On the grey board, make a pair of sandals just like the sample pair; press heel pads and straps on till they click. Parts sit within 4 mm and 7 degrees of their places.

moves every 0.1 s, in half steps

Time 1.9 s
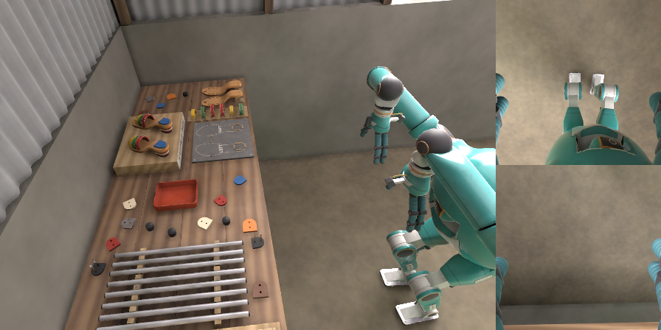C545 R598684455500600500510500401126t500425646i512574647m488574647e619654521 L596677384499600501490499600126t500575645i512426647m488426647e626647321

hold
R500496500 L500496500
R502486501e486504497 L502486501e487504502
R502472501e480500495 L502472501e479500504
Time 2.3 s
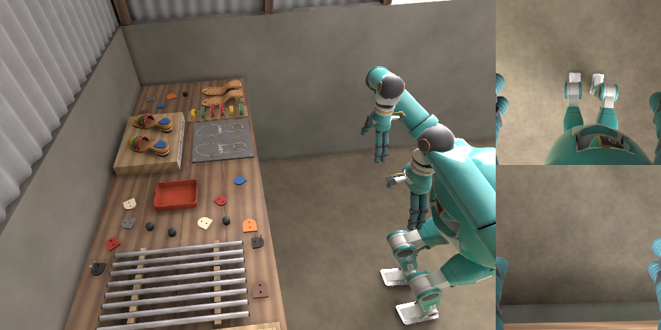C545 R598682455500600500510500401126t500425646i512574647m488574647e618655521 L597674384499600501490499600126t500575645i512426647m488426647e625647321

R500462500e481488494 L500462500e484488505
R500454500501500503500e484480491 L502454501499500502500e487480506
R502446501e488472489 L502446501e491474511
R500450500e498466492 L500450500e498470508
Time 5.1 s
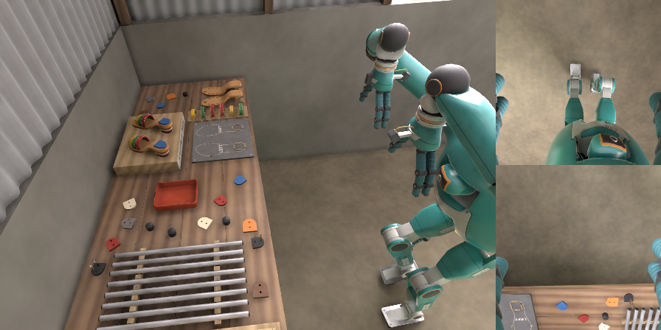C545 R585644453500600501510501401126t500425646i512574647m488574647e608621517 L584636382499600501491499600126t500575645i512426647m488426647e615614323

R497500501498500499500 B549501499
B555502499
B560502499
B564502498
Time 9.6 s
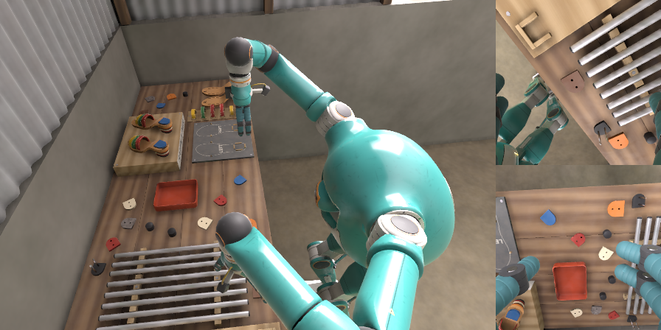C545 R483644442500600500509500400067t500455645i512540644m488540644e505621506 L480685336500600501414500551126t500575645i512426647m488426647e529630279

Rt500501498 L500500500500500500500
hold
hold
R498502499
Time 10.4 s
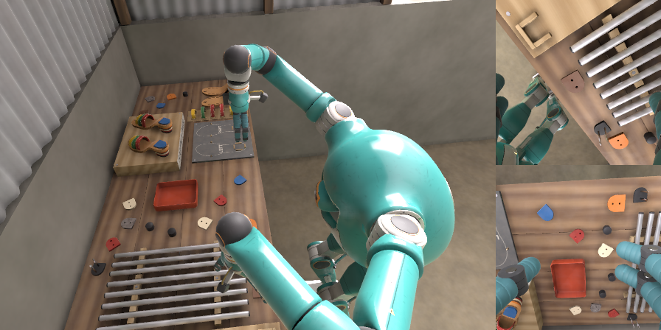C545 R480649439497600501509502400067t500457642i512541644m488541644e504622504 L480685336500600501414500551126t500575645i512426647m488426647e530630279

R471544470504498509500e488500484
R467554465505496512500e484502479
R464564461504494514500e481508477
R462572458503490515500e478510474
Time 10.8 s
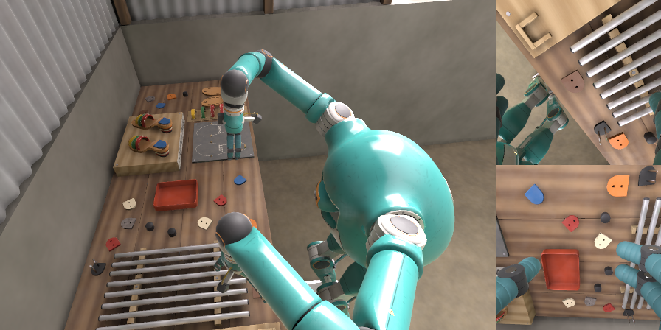C545 R473662431488599505512506401067t500457642i512541644m488541644e500622500 L480685336500600501414500551126t500575645i512426647m488426647e529630279

R460580452504486518500e475514472
R462584449503482520500e475512467
R463592444503478520500e475514467
R466594439497472521500e475520467
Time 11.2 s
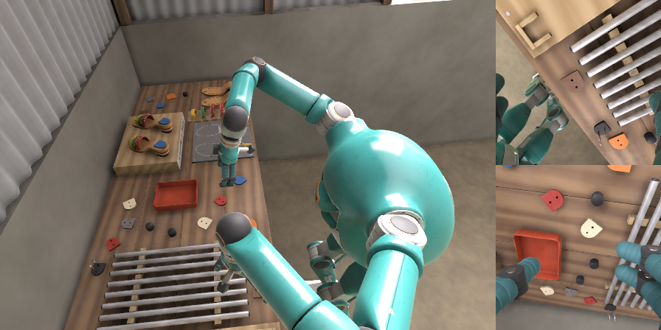C545 R464681420473596505525512404067t500457642i512541644m488541644e494625492 L480685336500600501414500551126t500575645i512426647m488426647e529630279

R471590430492466523500e477520471
R475582423487460523500e478524474
R480572417483454522500e480530479
R487560410477450524500e481536485
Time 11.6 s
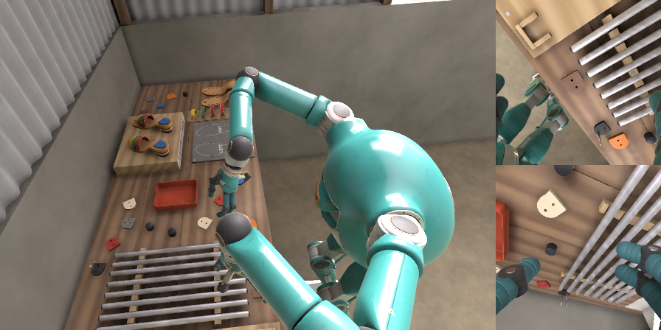C545 R458698402459590484552509415067t500457642i512541644m488541644e489631486 L480685336500600501414500551126t500575645i512426647m488426647e529630279

R493542404473448524500e482536487
R497524400467446525500e485538494 Le501500498
R504506399464442528500e489542499
R511492403463442529500e491544504
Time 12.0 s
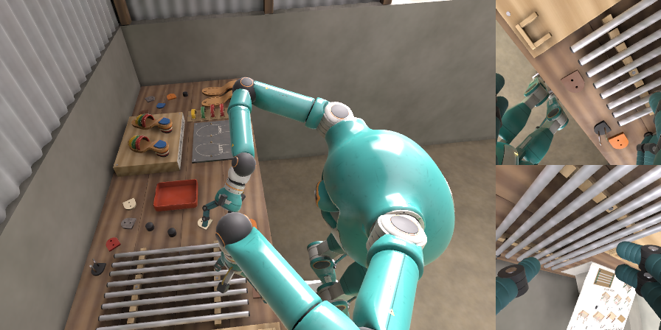C545 R459702379458574447581505442067t500457642i512541644m488541644e486639484 L480684336500600501414499551126t500575645i512426647m488426647e529630279

R520476408462442531500 L500500500
R530466418461440533500
R540458430460438537500
R550458444461438540500
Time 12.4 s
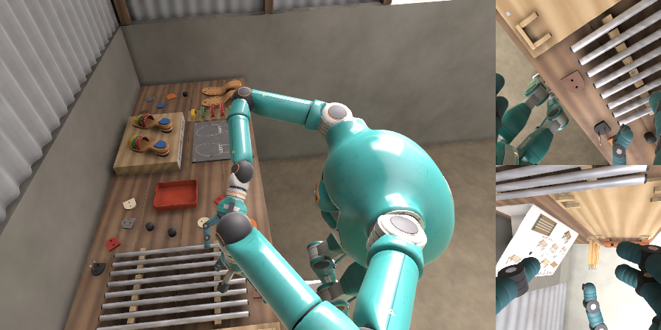C545 R467695361475545414597516481067t500457642i512541644m488541644e485649485 L480684336500600501414500551126t500575645i512426647m488426647e529630279

R562462459463438541500
R574468475465438542500
R584476490467438546500
R592486504468436548500e503546511
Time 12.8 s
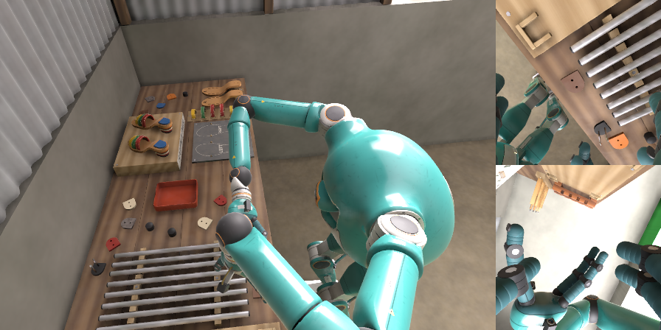C545 R485688357509519402586547517067t500457642i512541644m488541644e485658487 L480684336500600501414499551126t500575645i512426647m488426647e529630279

R598496519470436552500e504546509
R601508532472434558500e504538505
R604514540472432565500e503528499
R599526549473430572500e500518496
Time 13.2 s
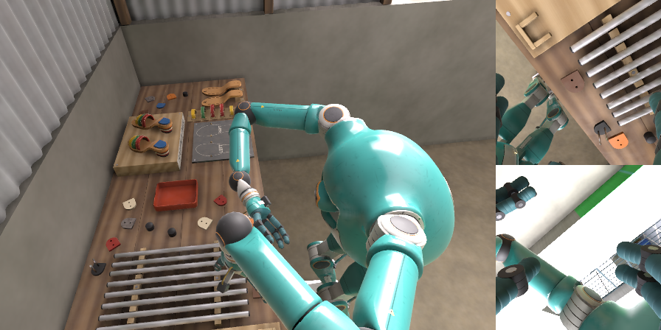C545 R508690365550513414541584536067t500457642i512541644m488541644e486667489 L480684336500600501414499551126t500575645i512426647m488426647e530630279

R587536554474430577500e497508489
R571540554475430580500e494496483
R552544555474430582500e491488479
R530546552476430583500e489480475
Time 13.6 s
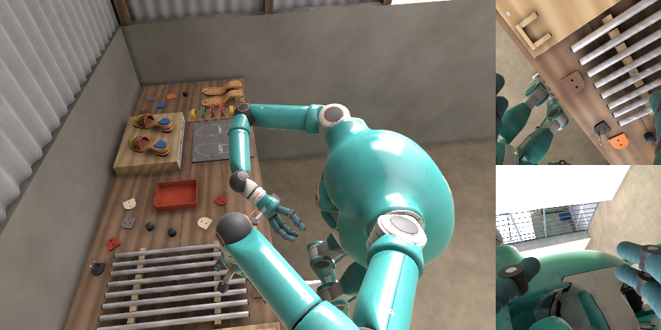C545 R522700378573538443468593520067t500457642i512541644m488541644e485667486 L480685336500600501414500551126t500575645i512426647m488426647e529630279

R512544548478432579500
R494540543481434574500
R478538538485436572500
R466532531488438567500
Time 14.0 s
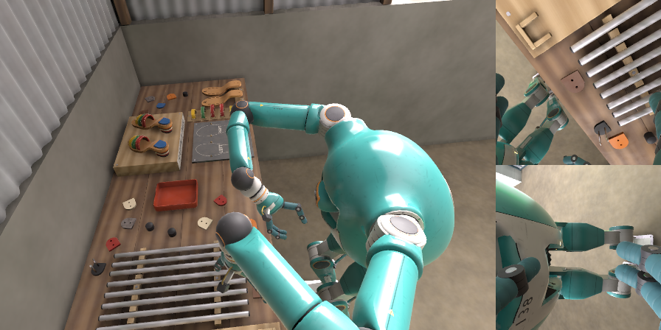C545 R520709388564571471423560480067t500457642i512541644m488541644e483660481 L480684336500600501414500551126t500575645i512426647m488426647e529630279

R457524526490442561500e494472474
R448516523494446559500e496474479
R445508519497450554500e496472479
R447502516500456548500e497472480
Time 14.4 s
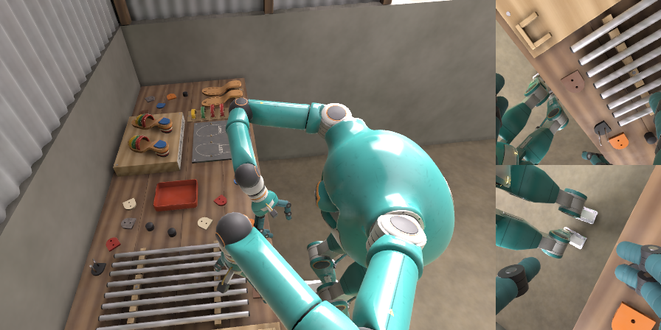C545 R508713393537592488420525445067t500457642i512541644m488541644e482655476 L480685336500600501414500551126t500575645i512426647m488426647e529630279

R447496512500460544500e499472481
R450492506503464539500e498476483
R458492506505470532500e498484483
R461488503505476528500e500484488
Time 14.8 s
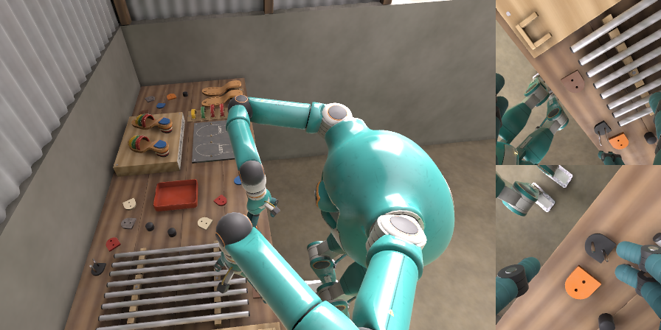C545 R497711395513599496433506426067t500457642i512541644m488541644e481650473 L480685336500600501414500551126t500575645i512426647m488426647e529630279

R468488505505480524500e500486491
R473490503503484520500e500490491
R481494501502490513500
R488494500502494508500
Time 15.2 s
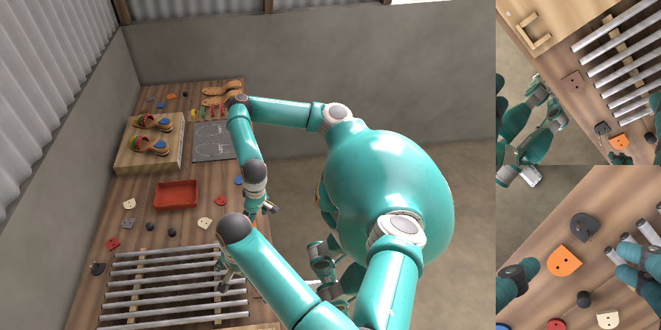C545 R491709395501600499441499420067t500457642i512541644m488541644e481648471 L480685336500600501414500551126t500575645i512426647m488426647e529630279

hold
hold
hold
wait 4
R501524494
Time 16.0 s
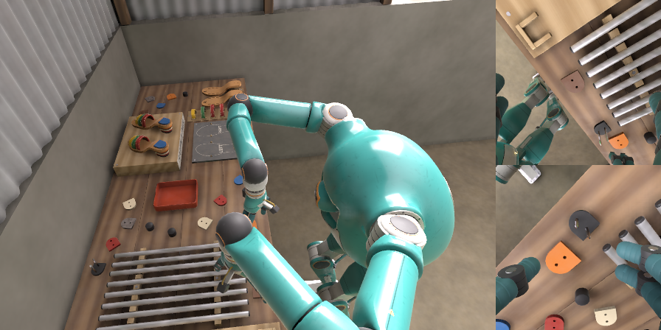C545 R491709395500600499441499419067t500457642i512541644m488541644e481647471 L480684336500600501414500551126t500575645i512426647m488426647e529630279

R502546488
R503550486
R502540488
R504522493
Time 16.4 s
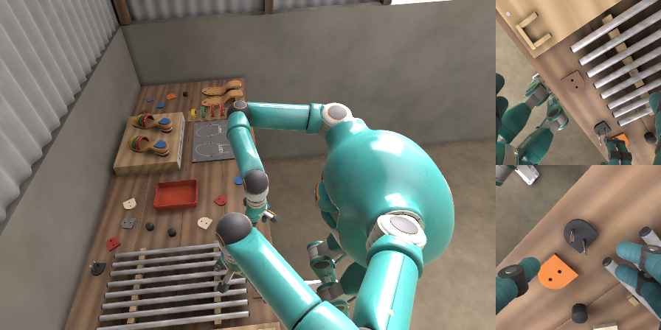C545 R492719392500600499441499419067t500457642i512541644m488541644e480653467 L480685336500600501414500551126t500575645i512426647m488426647e529630279

R501506498
R500500500
hold
R500506500t500503497i500496494m500496494
R500530500500498500500t500506493i500495493m500495493
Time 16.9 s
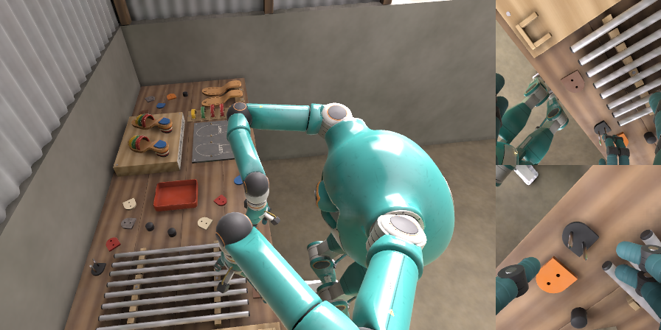C545 R492720392500600499441499419066t500457642i512540643m488540643e480654467 L480684336500600501414500551126t500575645i512426647m488426647e529630279

R500556500i500496493m500496493
R500578500500498500500t500503495i500496493m500496493
R498584499t500502497i500496493m500496493
R498568499t500501498i500495495m500495495
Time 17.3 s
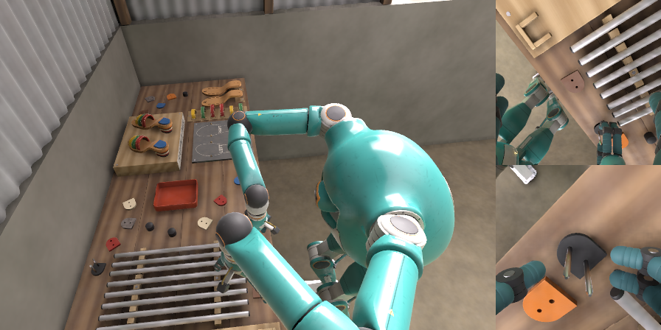C545 R492735392500600500442499418053t500464635i512533633m488533633e480663466 L480685336500600501414500551126t500575645i512426647m488426647e529630279

R500544500t500501497i500495497m500495497
R500522500t500502496i500496499m500495499
Rt500503498i500495500m500495500
Rt500505499i500495500m500501500
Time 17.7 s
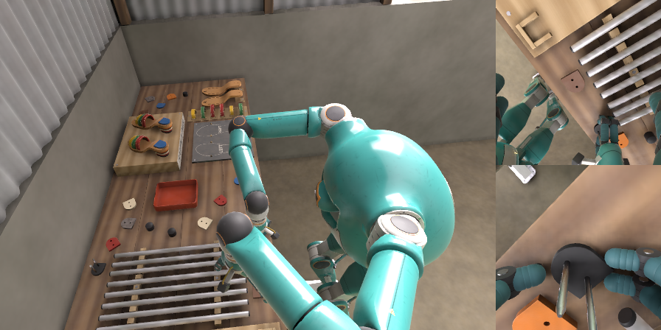C545 R492741392500600500443500418046t500465629i512528630m488528630e480666465 L480684336500600501414499551126t500575645i512426647m488426647e529630279

Rt500505500i500495500m500502500
Ri500495500
Ri500500501m500500501
Rt500505500i500498500m500496500
Rt500507499i500496499m500494499
R499504502500500500500t500509498i500495498m500493498
R499502502i500494498
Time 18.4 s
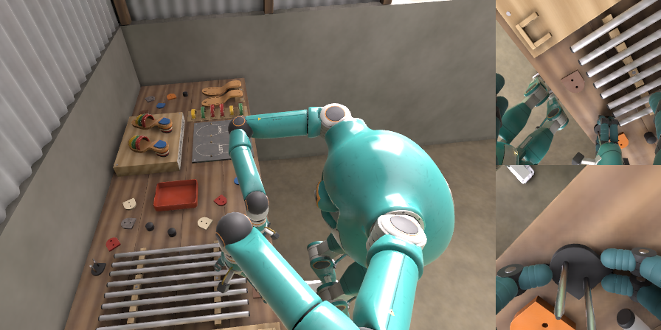C545 R492741392499600499443499418039t500470629i512526630m488527630e480666466 L480684336500600501414500551126t500575645i512426647m488426647e529630279

R499482502
R499456502
R500432500t500506498
R502420501t500505499i500495499m500496499
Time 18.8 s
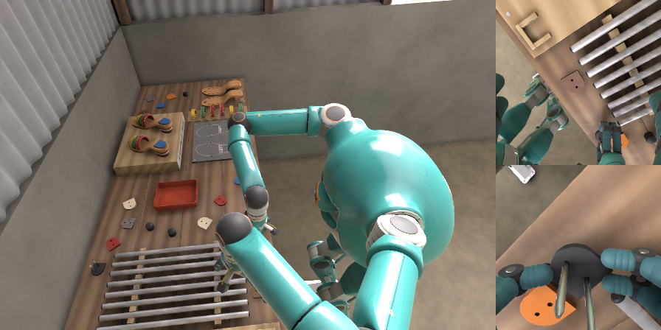C545 R492732392499600499442499418038t500471629i512526630m488527630e480662467 L480684336500600501414500551126t500575645i512426647m488426647e529630279

R500416500e501444507
R500420500e502446504
R500436500i500495498
R500454500
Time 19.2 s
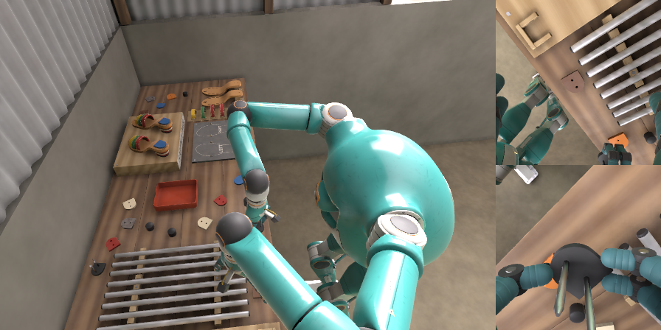C545 R492716392499600499443499418039t500471629i512526631m488527630e481651468 L480684336500600501414499551126t500575645i512426647m488426647e530630279

R500476500
R500492500
hold
hold
hold
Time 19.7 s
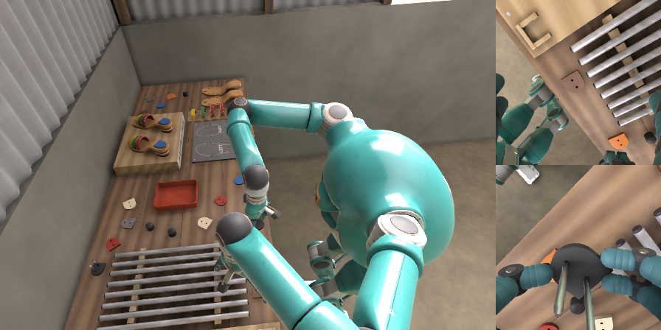C545 R492712392499600499442499418039t500470630i512526631m488527630e481649468 L480684336500600501414500551126t500575645i512426647m488426647e529630279

B502499494
B508498483
B515496470
B520495458
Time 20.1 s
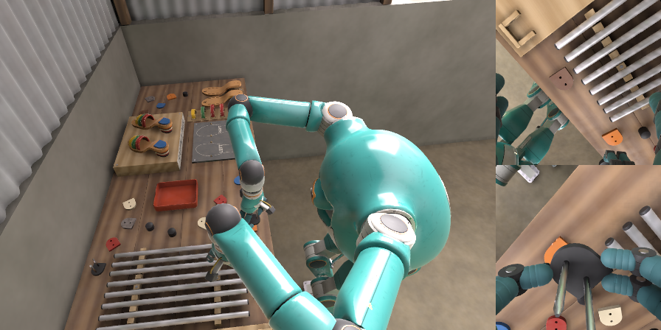C545 R487712399499600499437499422039t500470630i512526631m488527630e481649473 L472684343500600501417499556126t500575645i512426647m488426647e520630282

B525493448
B529492440
B532490433
B535489427
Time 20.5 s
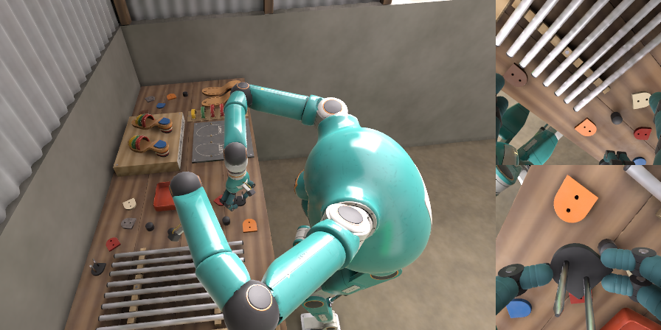C545 R475712421499600499424499436039t500470630i512526631m488527630e483649494 L449684369500600501430499571126t500575645i512426647m488426647e487630299

B536489425
B536489425
B535489425
B534490428
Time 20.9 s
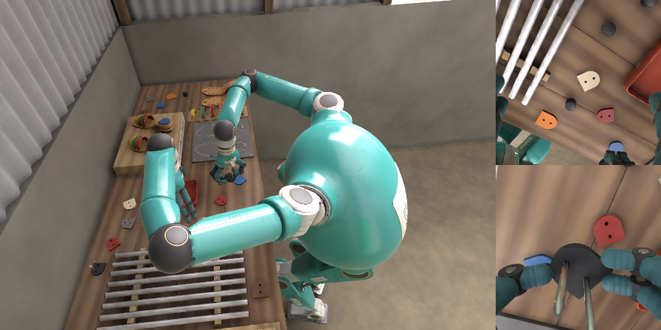C545 R466713450499600499411499455039t500470630i512526631m488527630e490649519 L429685406501600501448500585126t500575645i512426647m488426647e450630328

B532491433
B529492440
B524493448
B519494459
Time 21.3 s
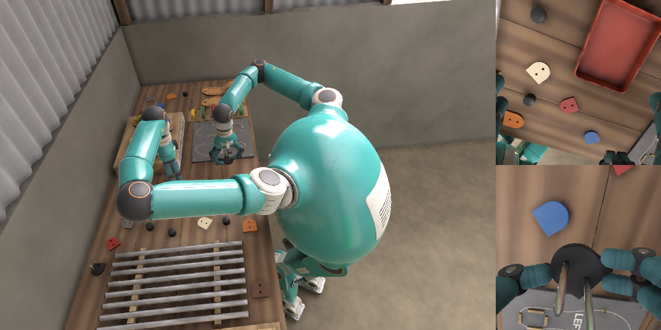C545 R464713473499600499404499471039t500470630i512526631m488527630e501649538 L420685436501600500463500593126t500575645i512426647m488426647e426630358

B514496470
B509498483
hold
hold
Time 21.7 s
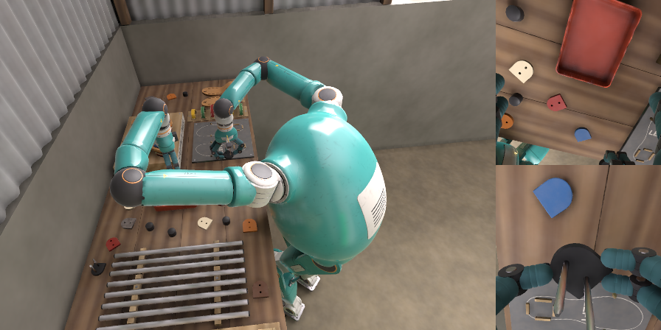C545 R464713479499600500403499475039t500470630i512526631m488527630e505649544 L418685444501600501467500594126t500575645i512426647m488426647e419630368

hold
hold
hold
hold
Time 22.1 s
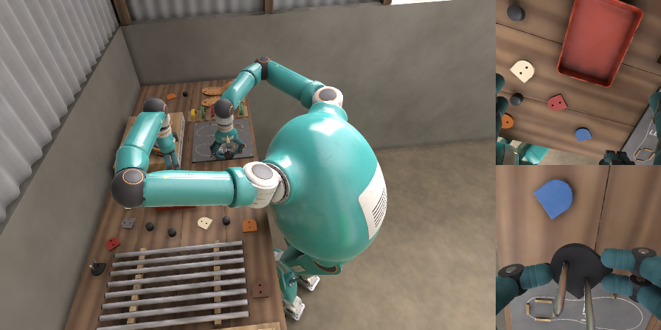C545 R464713479499600500403499475039t500470630i512526631m488527630e504649544 L419685443501600501467500594126t500575645i512426647m488426647e419630368

hold
R500500512500522500500
R502500524500548500500
R503502536498570499500
